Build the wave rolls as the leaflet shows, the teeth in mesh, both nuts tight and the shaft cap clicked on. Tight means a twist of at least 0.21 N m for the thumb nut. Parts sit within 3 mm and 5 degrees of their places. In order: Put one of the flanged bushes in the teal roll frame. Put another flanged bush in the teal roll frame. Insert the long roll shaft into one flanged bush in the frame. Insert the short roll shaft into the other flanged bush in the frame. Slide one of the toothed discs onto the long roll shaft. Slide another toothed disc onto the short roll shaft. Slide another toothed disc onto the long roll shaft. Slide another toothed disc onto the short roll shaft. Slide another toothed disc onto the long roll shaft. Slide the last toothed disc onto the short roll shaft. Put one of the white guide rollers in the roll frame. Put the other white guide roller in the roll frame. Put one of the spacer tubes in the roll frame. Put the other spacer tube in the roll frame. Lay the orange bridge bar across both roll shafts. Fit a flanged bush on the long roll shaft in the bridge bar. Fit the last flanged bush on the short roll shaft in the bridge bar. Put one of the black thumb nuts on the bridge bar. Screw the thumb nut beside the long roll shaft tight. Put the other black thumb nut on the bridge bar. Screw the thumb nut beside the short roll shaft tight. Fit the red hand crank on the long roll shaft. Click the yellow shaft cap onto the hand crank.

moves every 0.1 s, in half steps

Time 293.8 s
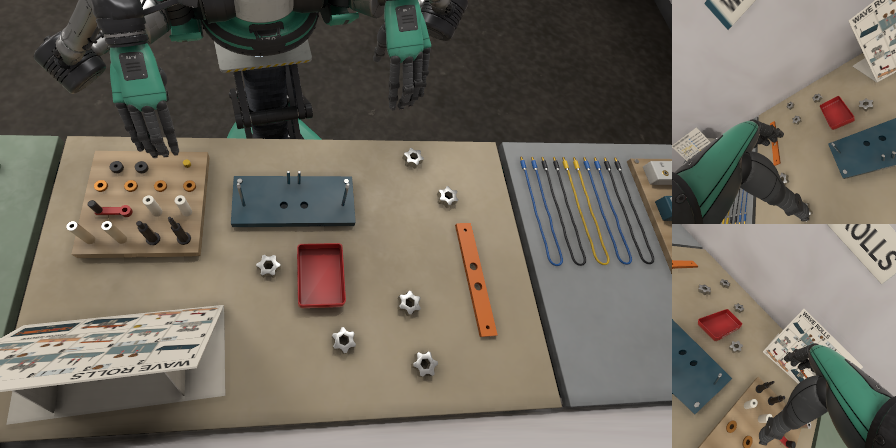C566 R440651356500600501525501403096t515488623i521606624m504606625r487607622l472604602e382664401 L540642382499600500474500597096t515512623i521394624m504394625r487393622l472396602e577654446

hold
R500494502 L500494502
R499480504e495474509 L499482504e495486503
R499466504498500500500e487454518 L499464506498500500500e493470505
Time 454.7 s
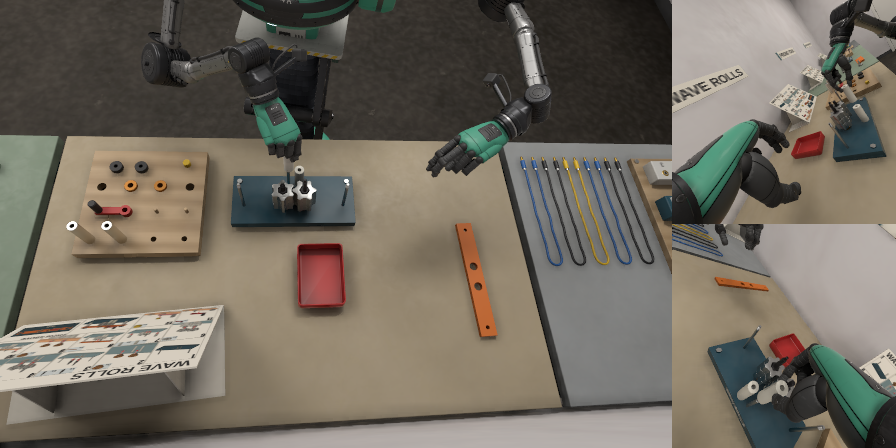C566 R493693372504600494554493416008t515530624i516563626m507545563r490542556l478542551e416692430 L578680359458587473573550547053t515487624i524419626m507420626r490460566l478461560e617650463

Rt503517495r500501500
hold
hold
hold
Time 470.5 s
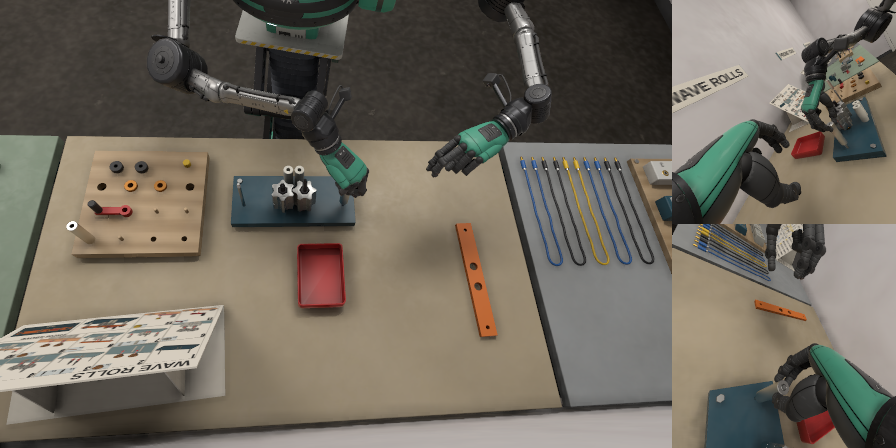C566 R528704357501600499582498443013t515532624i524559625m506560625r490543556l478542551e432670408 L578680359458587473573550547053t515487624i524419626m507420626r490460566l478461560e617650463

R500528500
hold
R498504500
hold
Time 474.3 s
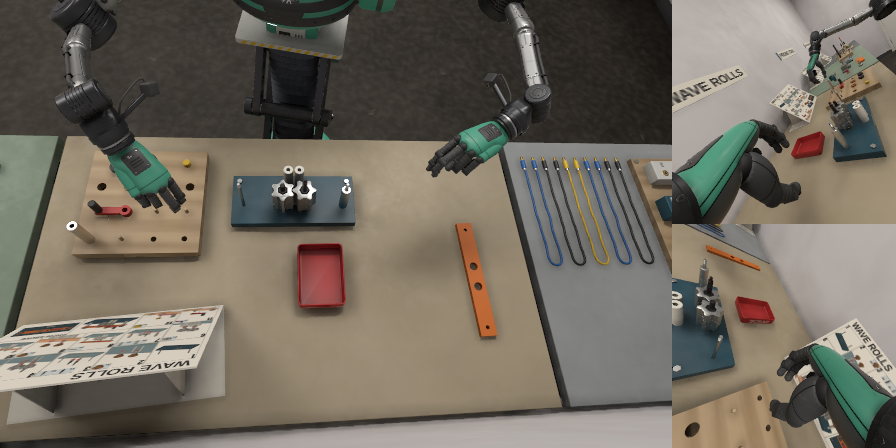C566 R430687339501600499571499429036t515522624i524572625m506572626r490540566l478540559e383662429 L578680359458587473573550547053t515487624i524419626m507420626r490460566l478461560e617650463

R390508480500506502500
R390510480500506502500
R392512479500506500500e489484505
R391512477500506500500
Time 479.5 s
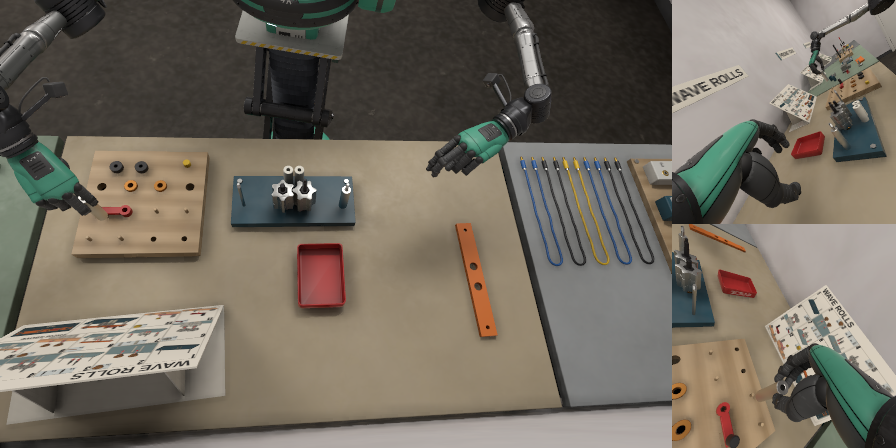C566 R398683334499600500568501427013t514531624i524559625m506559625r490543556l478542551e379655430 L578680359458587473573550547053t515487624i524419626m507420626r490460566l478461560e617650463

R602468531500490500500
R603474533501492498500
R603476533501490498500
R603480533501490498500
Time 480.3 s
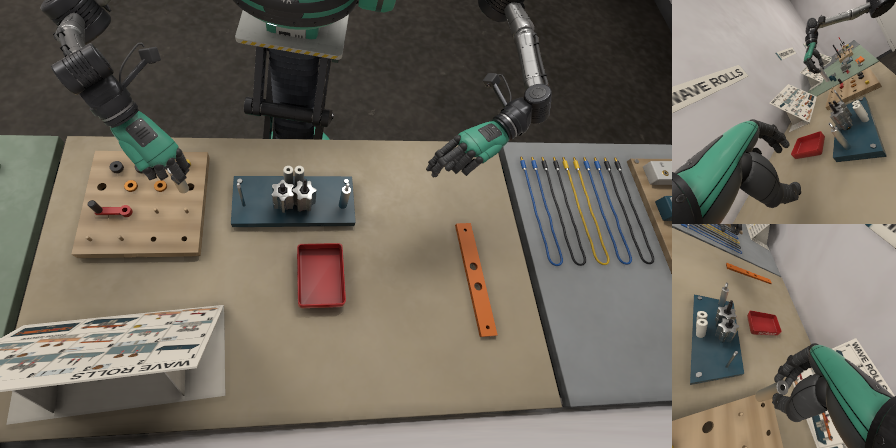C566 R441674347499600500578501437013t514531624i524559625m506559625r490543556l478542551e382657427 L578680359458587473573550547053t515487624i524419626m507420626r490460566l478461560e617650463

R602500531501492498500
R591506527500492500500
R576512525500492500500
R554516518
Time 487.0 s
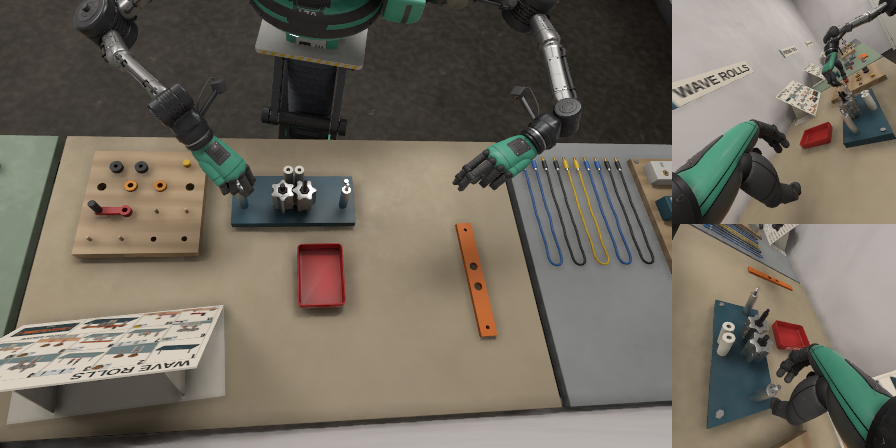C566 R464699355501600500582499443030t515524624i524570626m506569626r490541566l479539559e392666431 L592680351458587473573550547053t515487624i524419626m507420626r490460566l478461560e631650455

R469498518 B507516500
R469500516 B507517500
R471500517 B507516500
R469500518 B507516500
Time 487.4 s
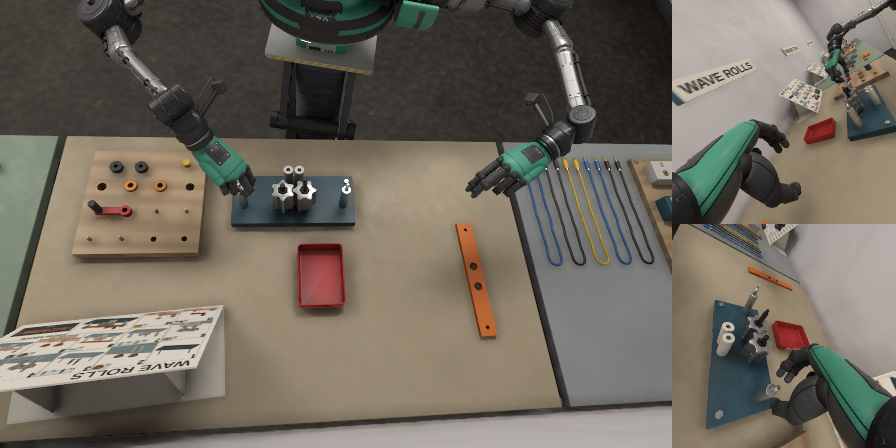C566 R465699354501600499582499443030t515524624i524570626m506569626r490541566l479539559e394664433 L599680347458587473573550547053t515487624i524419626m507420626r490460566l478461560e637650452

R469498518 B506516500
R469500516 B506516500
R471500517 B506515500
R473500515 B506514500
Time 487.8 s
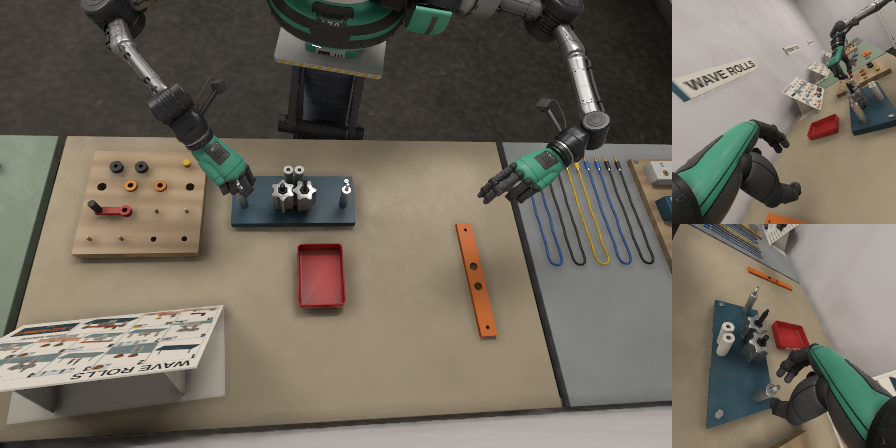C566 R464699355501600499582499443030t515524624i524570626m506569626r490541566l479539559e397661435 L605680343458587473573550547053t515487624i524419626m507420626r490460566l478461560e643650448

R473500515 B506514500
R472500513 B506513500
R477500514 B505512500
R481500513 B504511500
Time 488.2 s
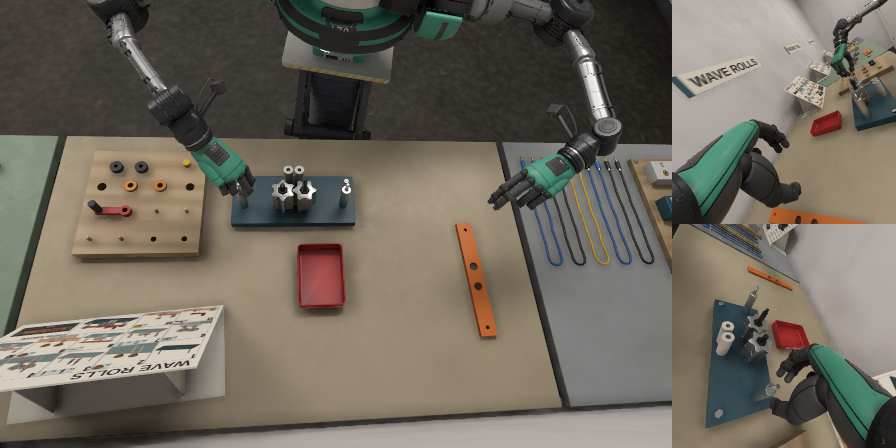C566 R464699354501600500582499443030t515524624i524570626m506569626r490541566l479539559e399658437 L610680340458587473573550547053t515487624i524419626m507420626r490460566l478461560e648650445

R480498511 B504511500
R482500511 B504509500
R485500508 B503508500
R487500505 B503507500
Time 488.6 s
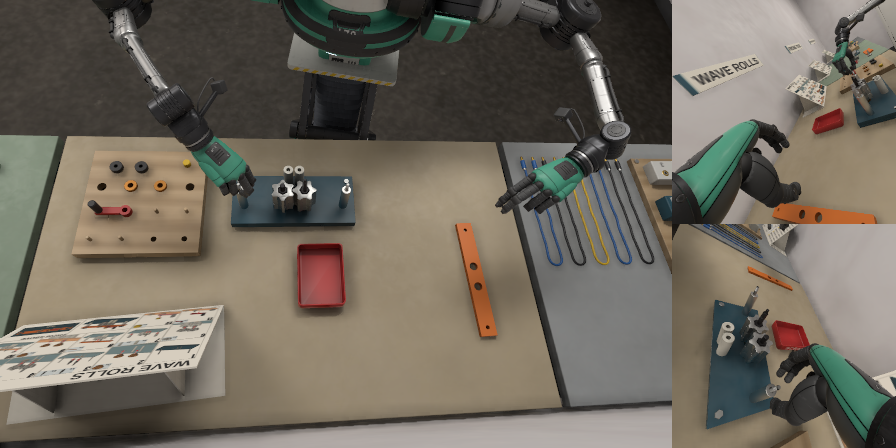C566 R464699354500600500582499443030t515524624i524570626m506569626r490541566l479539559e402656439 L613680338458587473573550547053t515487624i524419626m507420626r490460566l478461560e652650443

R487500505 B502505500
R493500506 B502503500
R495500503 B501502500
hold
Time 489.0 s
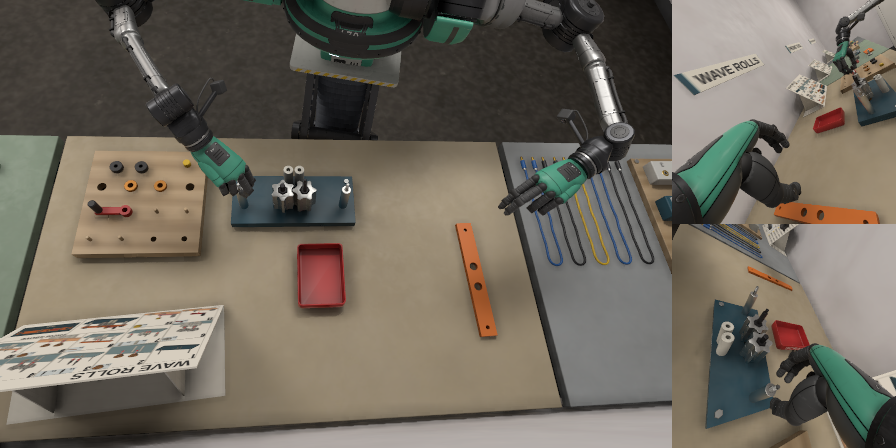C566 R464699354500600500582499443030t515524624i524570626m506569626r490541566l479539559e402655439 L615680338458587473573550547053t515487624i524419626m507420626r490460566l478461560e653650442

R498500500
hold
hold
hold
R500480500 L500500490503504495500t500502500i500498500m499498500
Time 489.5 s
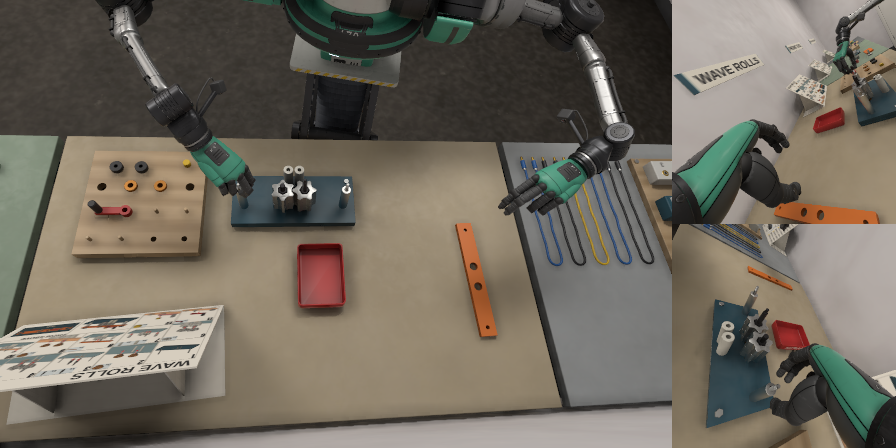C566 R464699354500600500582500443030t515524624i524570626m506569626r490541566l479539559e402654439 L615680338458587473573550547053t515487624i524419626m507420626r490460566l478461560e653650442

R496460501 L497502480504510491500
R481442498497498495500 L494516468506516484500t500501500i500499500
R462434497493496489500 L494532460507520480500
R435436495489496482500 L495548454508524475500
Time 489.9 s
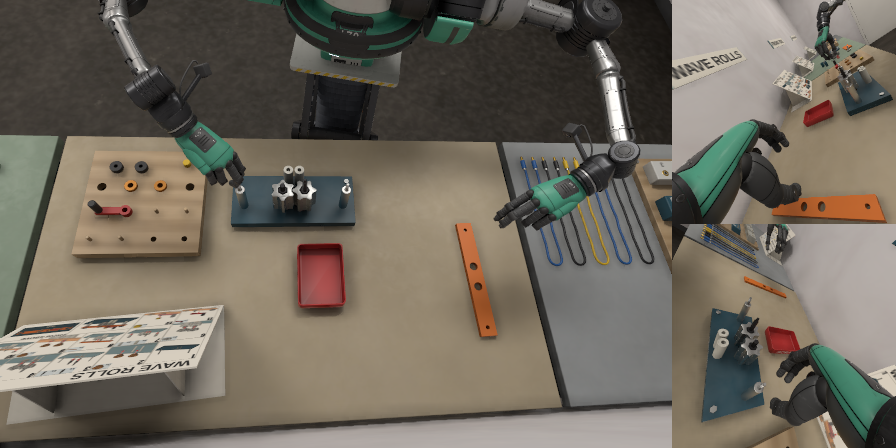C566 R459687354505600496583493444031t515524624i524570626m506569626r490541566l479539559e401650441 L614684331466592482584538539056t515489624i524418626m506418626r490460566l478461560e654643431

R412446495486494477500 L492558452508526473500
R399456492483492473500e495470530 L492566449507526471500e472456394
R393466491483492471500e495464532 L492574449505526470500e462482396
R391480492483492471500e498474519 L490586451505526472500e457508399
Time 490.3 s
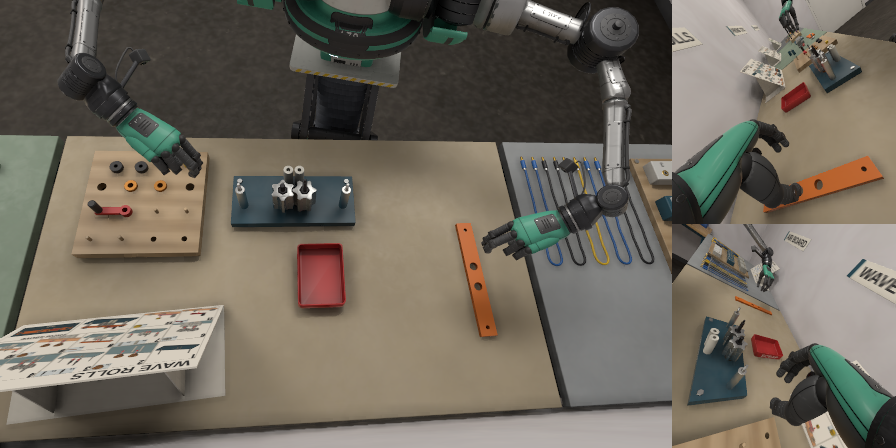C566 R439678352524596485582472451031t515524624i524570626m506569626r490541566l479539559e399642450 L613699321483598492596518523056t515489624i524418626m506418626r490460566l478461560e649634408

R390484490483492471500e500496502 L491590453502524473500e453522410
R404502493486492475500e503528487 L493592463501520477500
R418508493488494478500e504540476 L495584472498514484500
R444518497494496483500 L498564484498508490500
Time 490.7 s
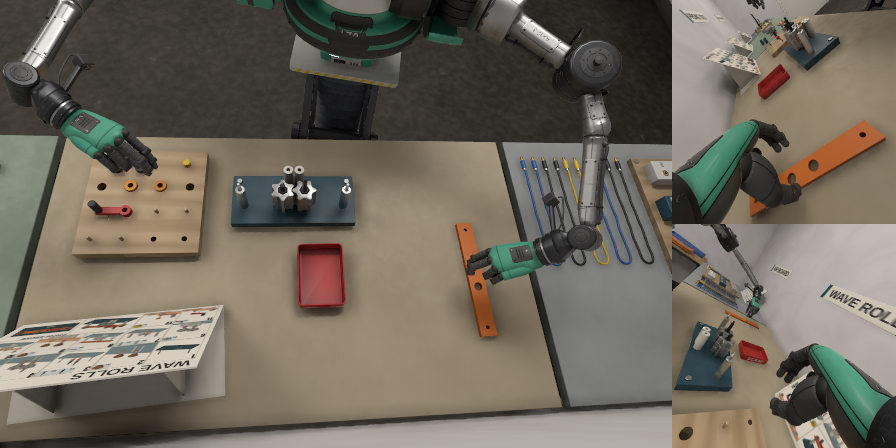C566 R420677350542588477578453458031t515524624i524570626m506569626r490541566l479539559e399644449 L612718314496600495599504510056t515489624i524418626m506418626r490460566l478461560e640638392

R468520497496496491500 L501546494499504494500
R488516501499498496500 L501520498
hold
R500502502
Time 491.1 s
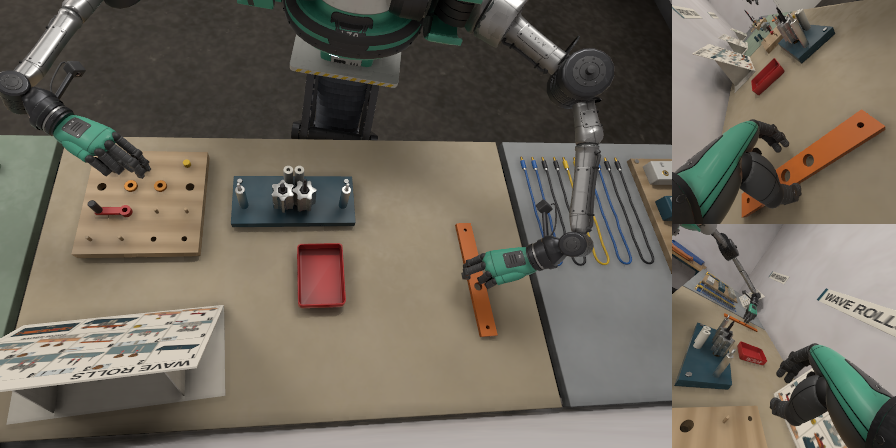C566 R418680350545586477577450460031t515524624i524570626m506569626r490541566l479539559e400648446 L612722313498600495600503509056t515489624i524418626m506418626r490460566l478461560e637641390

L500500500
hold
hold
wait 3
L500500500
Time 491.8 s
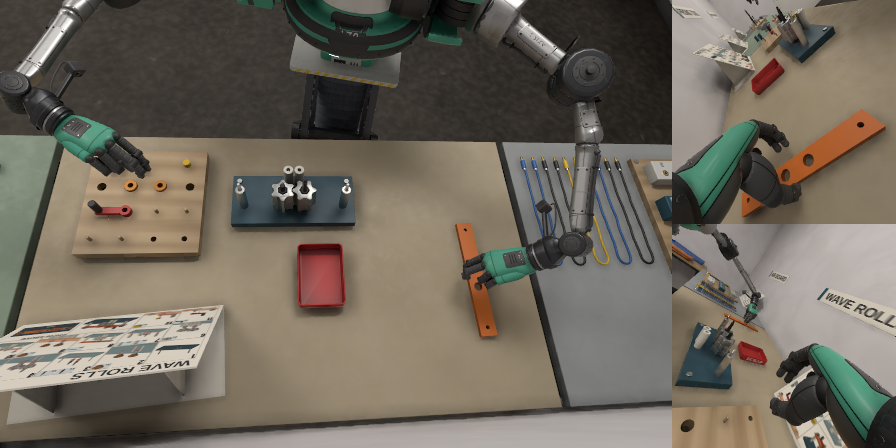C566 R418680350544587477577450460031t515524624i524570626m506569626r490541566l479539559e400648446 L612722313498600495600503509056t515489624i524418626m506418626r490460566l478461560e637641390

L500506500
L500510500
L500512500
L500510500
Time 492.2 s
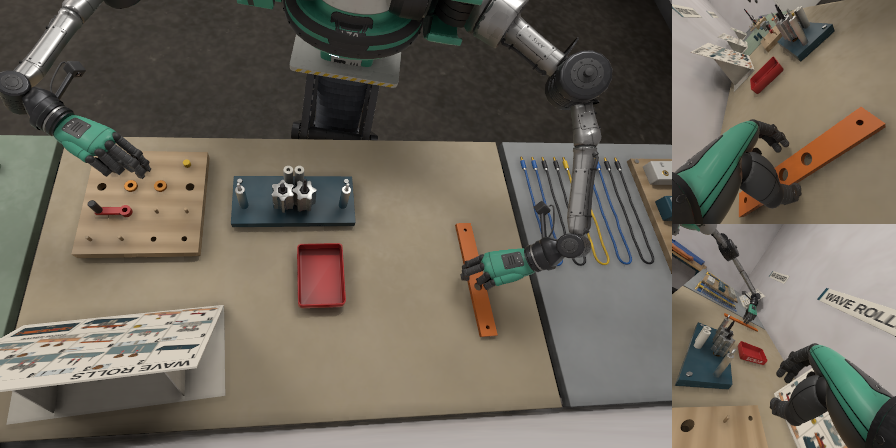C566 R418680350544587477577450460031t515524624i524570626m506569626r490541566l479539559e400648446 L612724313498600495600503509056t515489624i524418626m506418626r490460566l478461560e637642389

L500510500500498500500
L500510500
L500512500e499512502
L500512500e499516502
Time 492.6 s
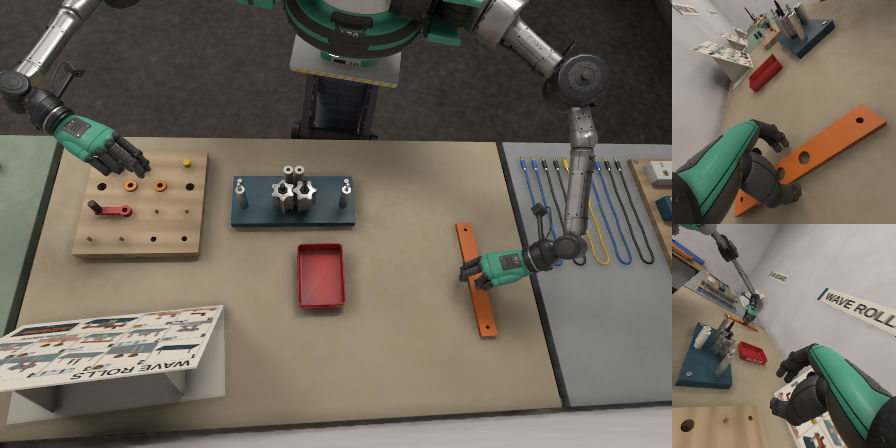C566 R418680350544587477577450460031t515524624i524570626m506569626r490541566l479539559e400648446 L612726313498600495599503510056t515489624i524418626m506418626r490460566l478461560e636644389

L500510500e499514502
L500510500
L500510500
L500510500
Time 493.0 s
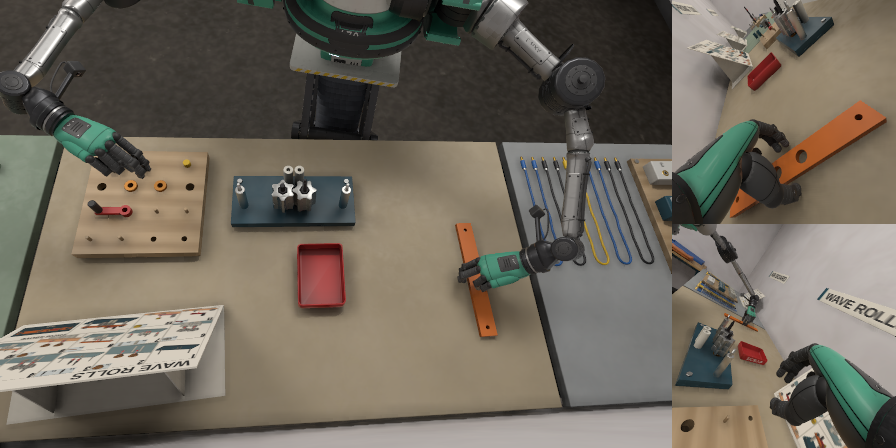C566 R418680350544587477577450460031t515524624i524570626m506569626r490541566l479539559e400648446 L612729313498600495599503510056t515489624i524418626m506418626r490460566l478461560e636646389

L500510500
L500510500
L500500500
hold
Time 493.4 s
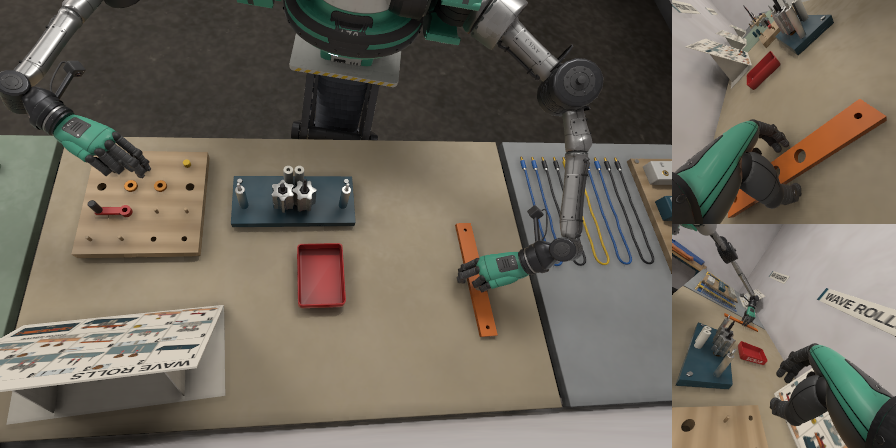C566 R417680350544587477577450460031t515524624i524570626m506569626r490541566l479539559e400648446 L612729313498600495599502510056t515489624i524418626m506418626r490460566l478461560e635646389

hold
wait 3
Lt500499500m500501500
L500500502t500495500i500505500m500505500
hold
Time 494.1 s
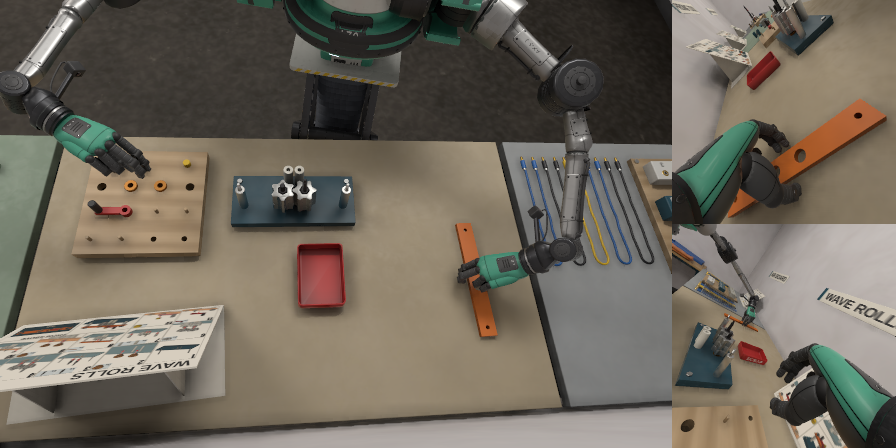C566 R418680350544587477577450460031t515524624i524570626m506569626r490541566l479539559e400648446 L612729313498600495599503510054t515488624i524419626m506419626r490460566l478461560e635646389

Lt500495500i500505500m500505500
Lt500496500i500506500m500505500
Lt500496500i500506500m500505500
Lt500496500i500506500m500505500
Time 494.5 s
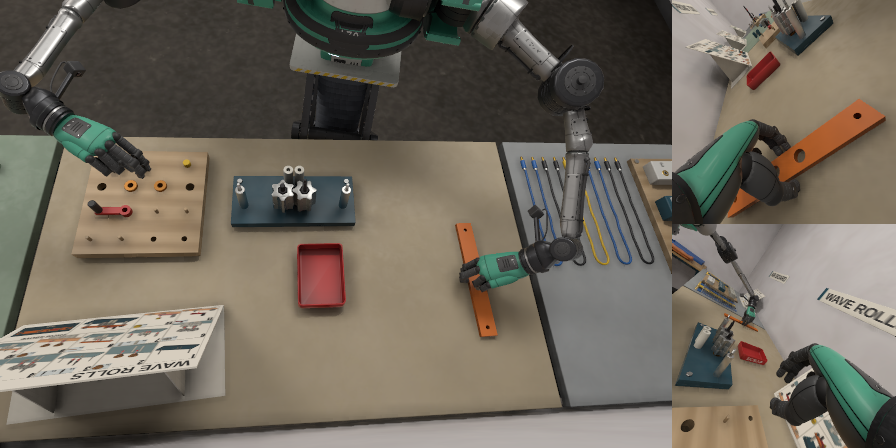C566 R418680350544587477577450460031t515524624i524570626m506569626r490541566l479539559e400648446 L612729313498600495599503510043t515483624i524426626m506426626r490460566l478461560e636646389

Lt500496500i500506500m500505500
Lt500496500i500501500m500501500
L500502502t500499500
Lt501489498i499507498m500506498r500500499l501500499
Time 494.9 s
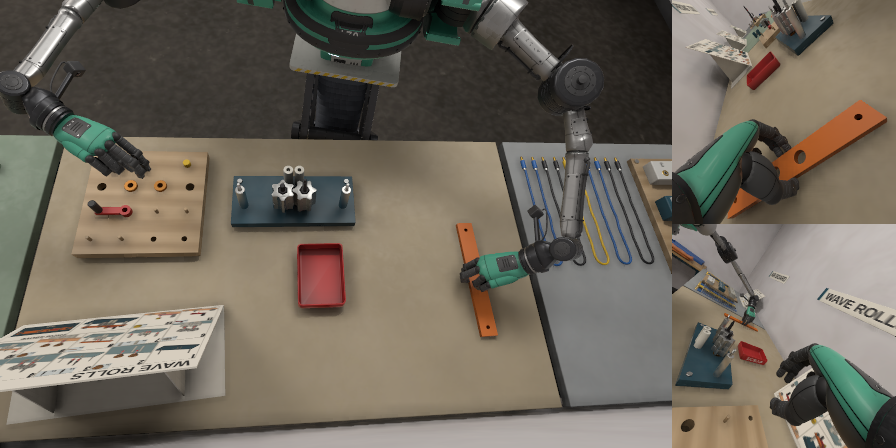C566 R418680350544587477577450460031t515524624i524570626m506569626r490541566l479539559e400648446 L612729313498600495599503510039t514481625i524428626m506428626r490460566l478461560e636646389

Lt502479495i498513497m500511496r500500497l501500497
L500502500t503471492i498517496m500515495
L500502500i498515496r500500497
Lt503471492i498516496r500500497l501500498
Ll501500498
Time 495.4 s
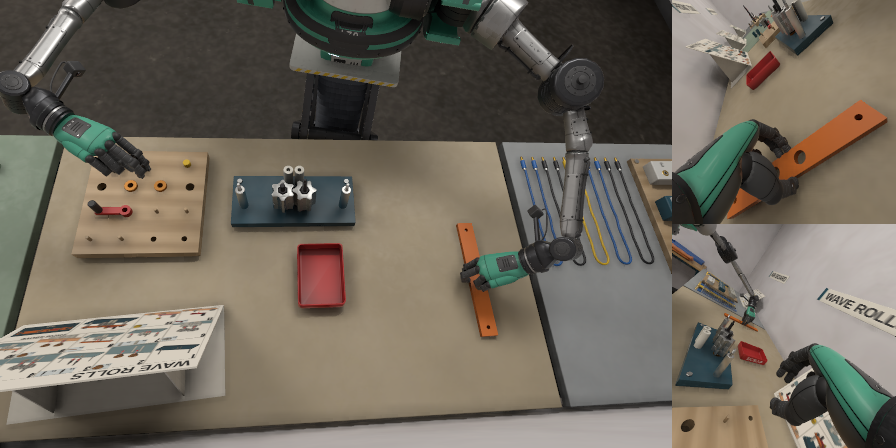C566 R418680350544587477577450460031t515524624i524570626m506569626r490541566l479539559e400648446 L612729313498600495599502510034t514480624i524431625m506430625r490460561l479461556e636646389

Lr500500497l500500498
L500500500r500500497l500500498
L498488500
L496468501r500499498l500499498
L484444504500506500500
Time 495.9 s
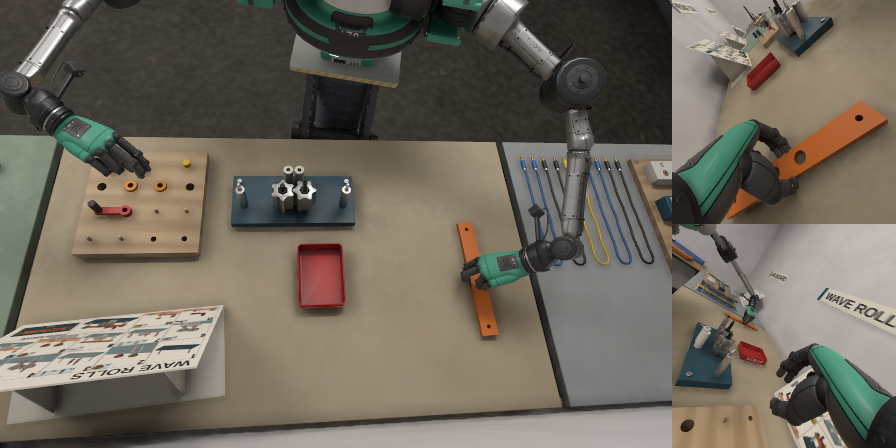C566 R418680350544587477577450460031t515524624i524570626m506569626r490541566l479539559e400648446 L612727313498600495599503510034t514480624i524431626m506430625r490460558l479460553e637645390

L468426512500514500500
L448416521500522500500r500499499l500499499
L429418528500528500500
L415428533500534500500e502472501
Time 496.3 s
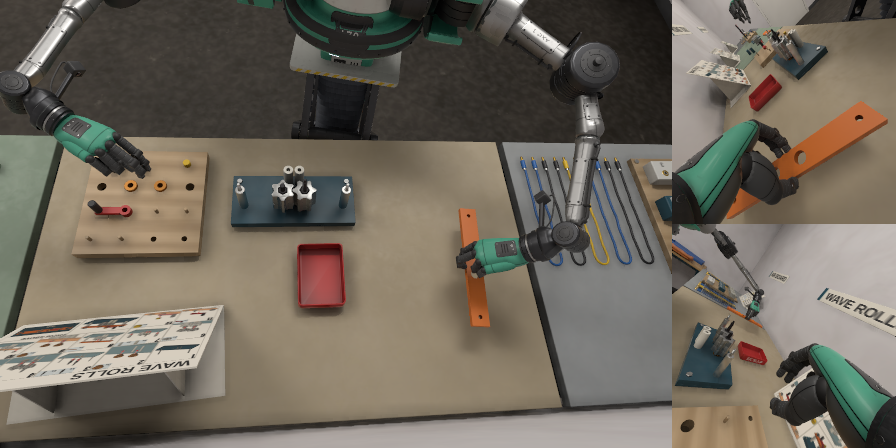C566 R418680350544587477577450460031t515524624i524570626m506569626r490541566l479539559e400648446 L602712317498600495600502496034t514480624i524431626m506431625r490459557l478459552e640639392

L410440536500538500500r499499499l500499499e493474489
L406448537500538500500e488478484
L404452538502538501500e480484476
L404458538502538501500e474484471
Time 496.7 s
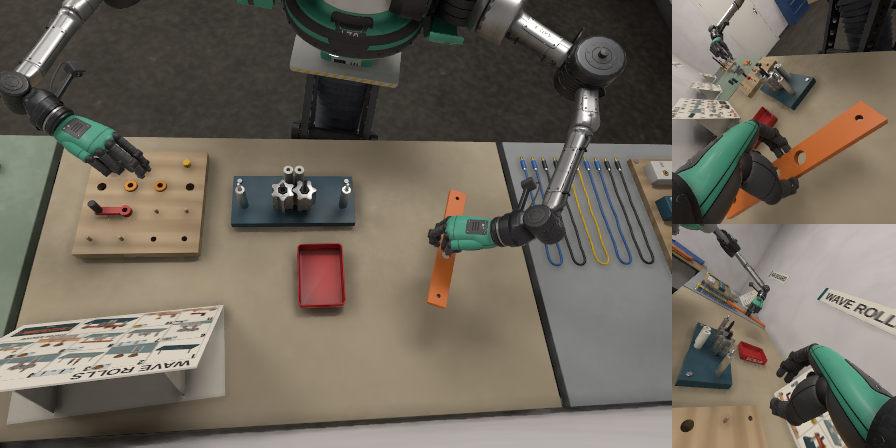C566 R418680350544587477577450460031t515524624i524570626m506569626r490541566l479539559e400648446 L583701324496600496595502469034t514480624i524431626m506431625r490458556l478458551e637635390

L404462536500540500500
L404466538500540500500
L404468538502538500500
L404472538502538501500e451488459
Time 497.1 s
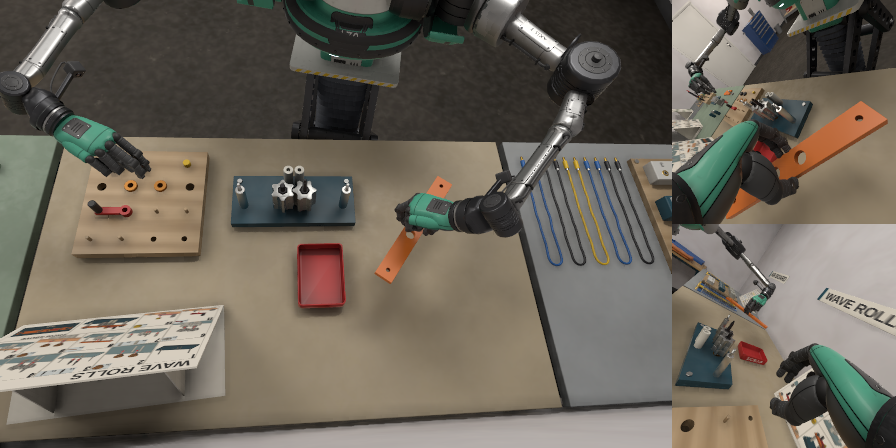C566 R418680350544587477577450460031t515524624i524570626m506569626r490541566l479539559e400648446 L562694332496600497583502444034t514480624i524431626m506431625r490458556l478458551e630633382

L406474535500538502500e444484458
L406474535500540500500
L404476538500540500500
L404482538500538500500
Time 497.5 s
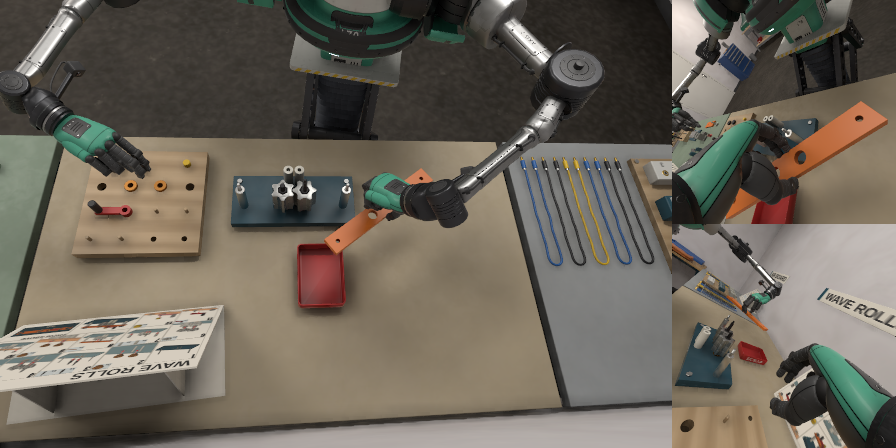C566 R418680350544587477577450460031t515524624i524570626m506569626r490541566l479539559e400648446 L542689339495600499563502422034t514480624i524431626m506431625r490458556l478458551e617630373

L404482538500538500500e421494464
L404484538500538500500e414490468
L404486538500538502500e407492471
L406488535500538502500e402498477
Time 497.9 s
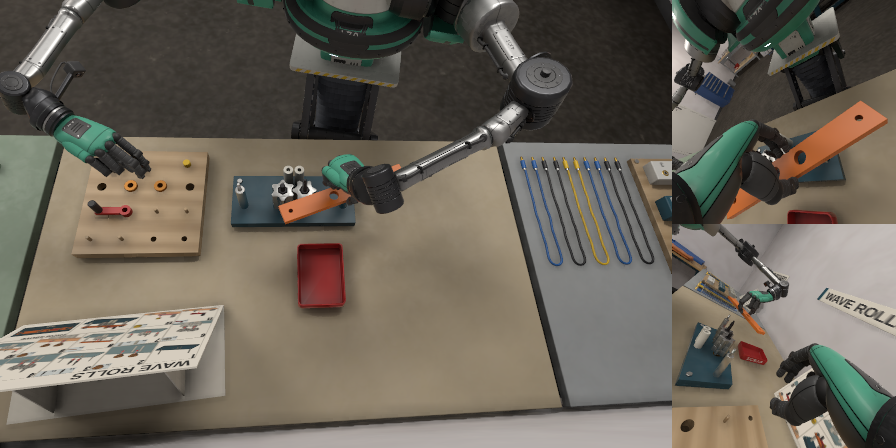C566 R418680350544587477577450460031t515524624i524570626m506569626r490541566l479539559e400648446 L522686347495600500539502408034t514480624i524431626m506431625r490458556l478458551e600629366

L406492537500538500500e395502482
L412496536500536500500e401506491
L421500532500532500500e405502499
L440508523500524500500
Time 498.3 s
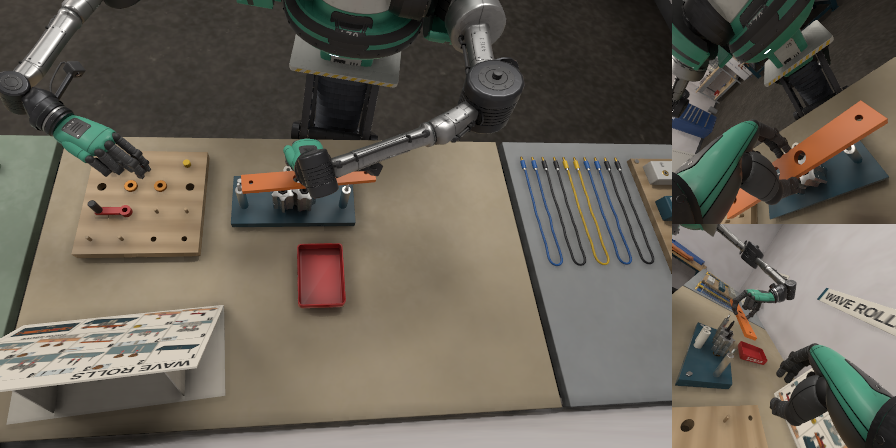C566 R417680350544587477577450460031t515524624i524570626m506569626r490541566l479539559e400648446 L504686354496600502514503401034t514480624i524431626m506431625r490458556l478458551e579630364

L457514517498518500500
L478512510t504470491i499515496r500499500
L493504504
L500498500500500502500
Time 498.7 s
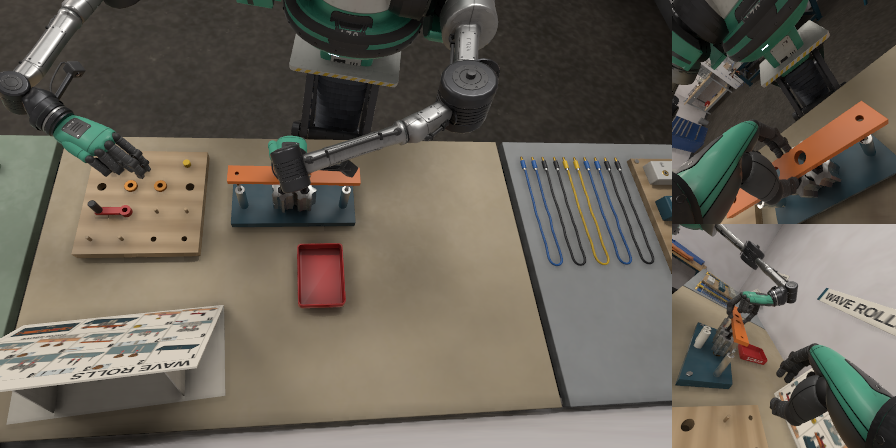C566 R417680350544587477577450460031t515524624i524570626m506569626r490541566l479539559e400648446 L497689356496600502506502400034t515480624i524431626m506430625r490458556l478458551e571632365

hold
hold
hold
hold
hold
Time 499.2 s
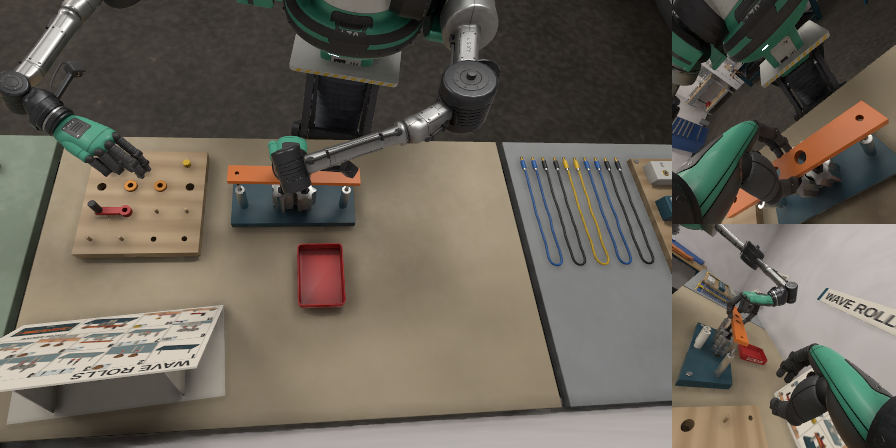C566 R417680350544587477577450460031t515524624i524570626m506569626r490541566l479539559e400648446 L497689356495600503506503400034t515480624i525431626m506430625r490457556l478458551e571632365

hold
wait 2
L498504499500498498500
L495512497
L498518499500498500500
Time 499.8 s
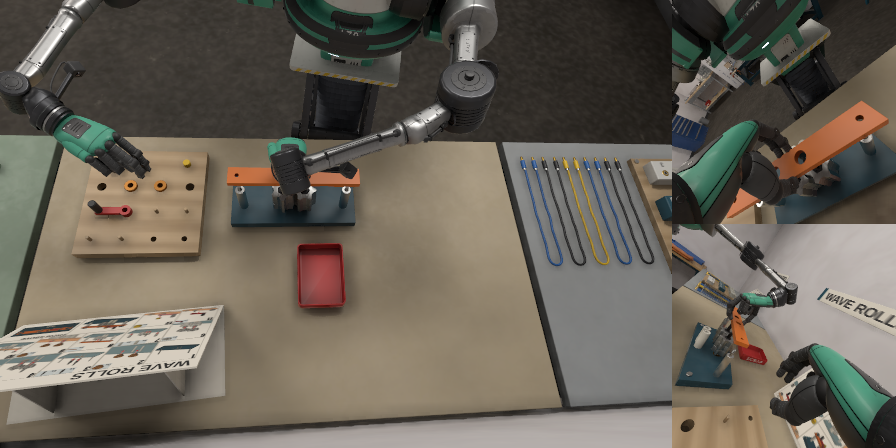C566 R418680350544587477577450460031t515524624i524570626m506569626r490541566l479539559e400648446 L497690356496600502507503400034t515480624i525431626m506430625r490457556l478458551e570632365

L500518500
L500516502
L500512502
L500506502
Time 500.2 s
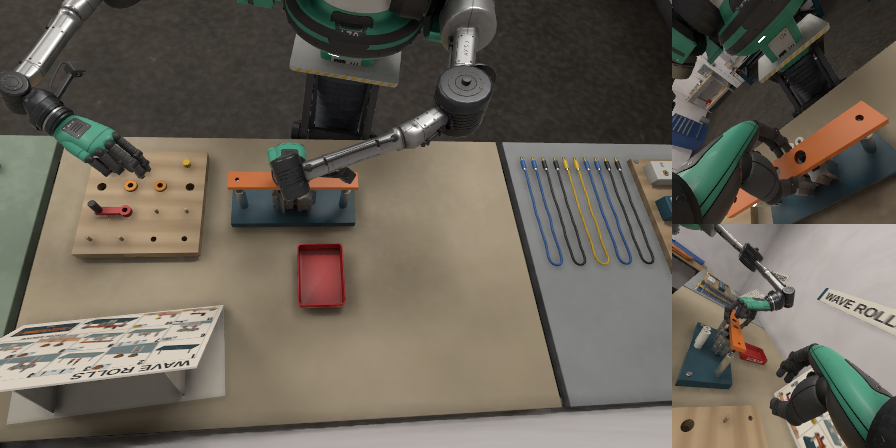C566 R418680350544587477577450460031t515524624i524570626m506569626r490541566l479539559e400648446 L497694356496600502507503400034t515480624i525431626m506430625r490457556l478458551e570635365

L500502500
L500498500
hold
Lt505471491
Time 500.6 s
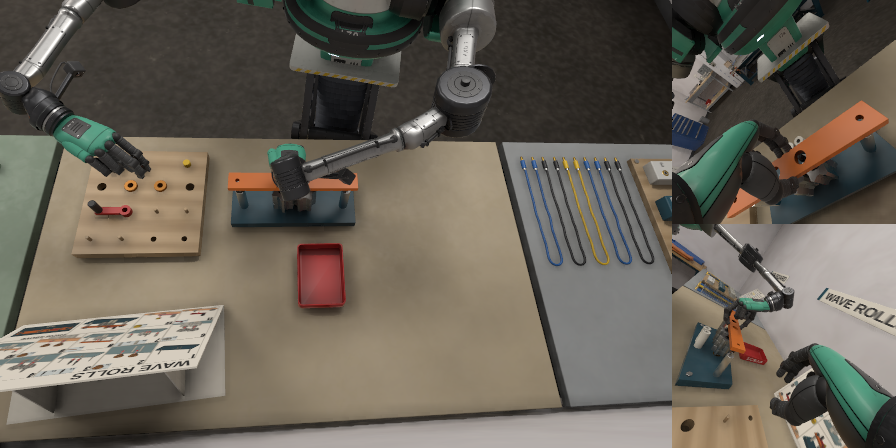C566 R417680350544587477577450460031t515524624i524570626m506569626r490541566l479539559e400648446 L497695356496600502507503400034t515480624i525431626m506430625r490457556l478458551e570635365

hold
hold
L500498502
L500502502
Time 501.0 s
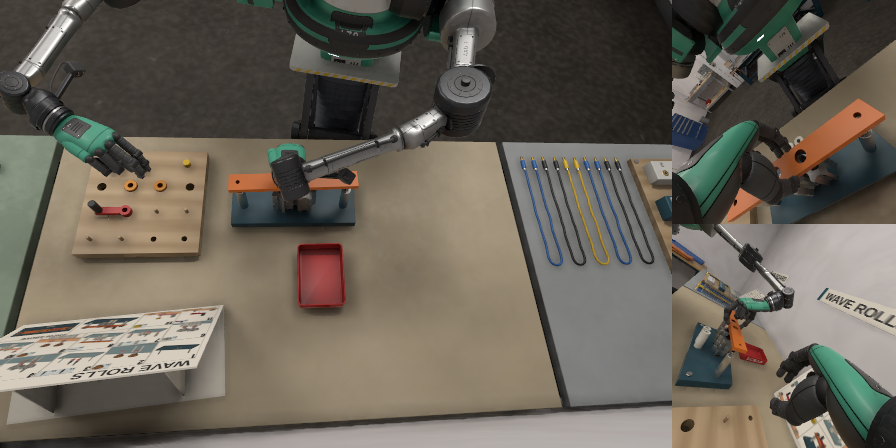C566 R417680350544587477577450460031t515524624i524570626m506569626r490541566l479539559e400648446 L497695356496600502507503400034t517480624i525430626m506430625r490457556l478458551e570635365

L500506502500498500500
L500506500
L500504500
L500502500t502471491
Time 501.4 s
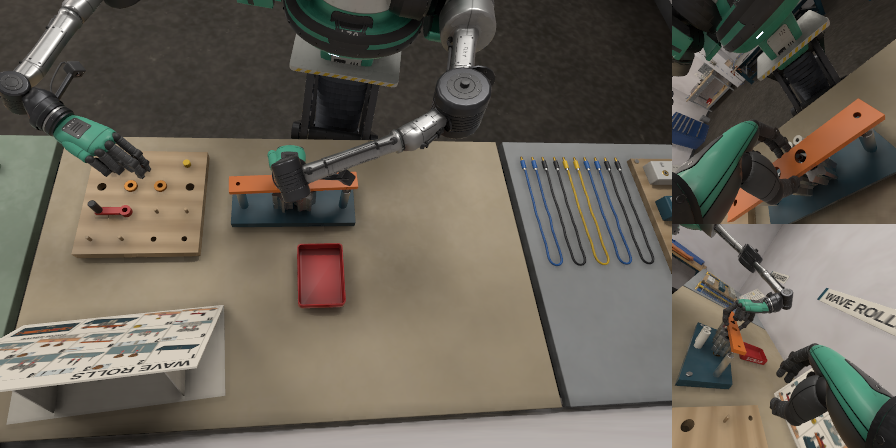C566 R418680350544587477577450460031t515524624i524570626m506569626r490541566l479539559e400648446 L497696356496600502508503400034t517480624i525430626m506430625r490457556l478458551e570636365

L500504502
L500508502
L500512500
L500516500e498502500
L500498500
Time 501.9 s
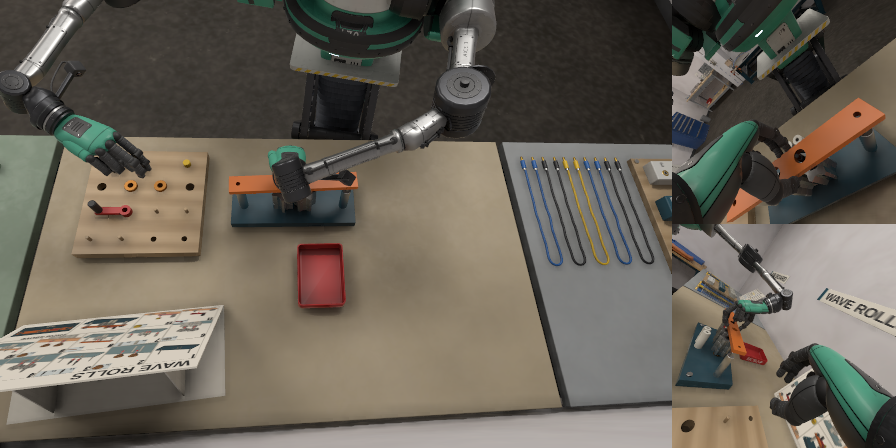C566 R418680350544587477577450460031t515524624i524570626m506569626r490541566l479539559e400648446 L497697356495600502508502400034t516480624i525431626m506431625r490457556l478458551e570636365

L500496500
hold
Lt501471491m499512496
hold
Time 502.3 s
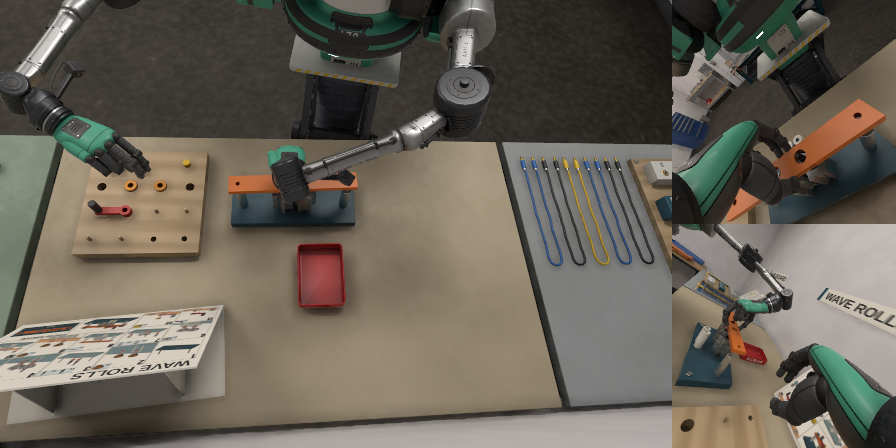C566 R417680350544587477577450460031t515524624i524570626m506569626r490541566l479539559e400648446 L497696356495600502508503400034t516480624i525431626m506431625r490457556l478458551e570636365

hold
L500494502500506500500
L500490502500508500500
L498490500500506500500
